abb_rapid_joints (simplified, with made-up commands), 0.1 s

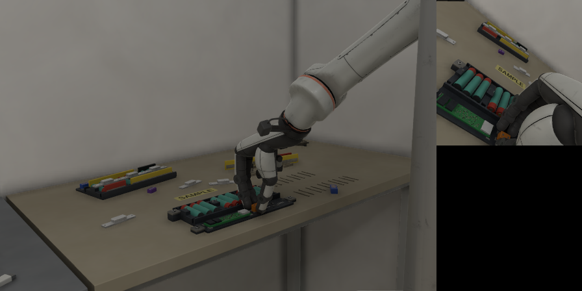R joints -46 -13 137 -23 16 19, 393 342 828, 8 5 -100, 77 63 9, 11, tips 22 49 177, 34 80 179, 9 82 178, -14 59 86, -31 57 78. Torso joints 334. Base. Camera -518 355 1149, 98 7 -21, 7 -100 -3
MoveAbsJ [-45.5,-12.9,137.5,-23.2,16.4,18.7], v10, fine, tool0;
g_MoveTo 10.8;
Set_thumb [21.7,48.8,177.1];
Set_index [33.8,80.0,178.7];
Set_middle [9.2,81.9,178.0];
Set_ring [-13.9,58.6,85.9];
Set_little [-30.9,56.8,77.8];
Set_torso [333.9];
Set_base [0.0,0.0,0.0];

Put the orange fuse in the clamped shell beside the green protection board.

MoveAbsJ [-45.5,-13.6,137.0,-22.0,17.7,16.8], v50, fine, tool0;
g_MoveTo 14.7;
Set_thumb [21.8,47.3,177.2];
Set_index [33.9,81.5,178.8];
Set_middle [9.2,84.9,178.0];
Set_ring [-14.1,58.0,86.4];
Set_little [-30.4,56.8,77.6];
Set_base [0.2,-0.1,0.0];
